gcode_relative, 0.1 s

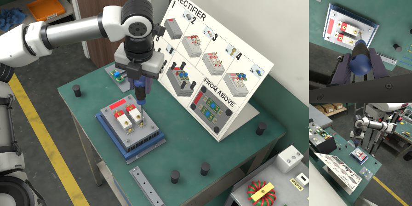R 602 235 244, -1 1 -100, 74 -67 -1, 33. Base. Camera 429 -288 906, 23 55 -80, 93 -38 0

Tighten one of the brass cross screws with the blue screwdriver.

G91 G1 X-0.2 Y0.1 Z0.6 A0.1 B0.0 C12.5 S24.0
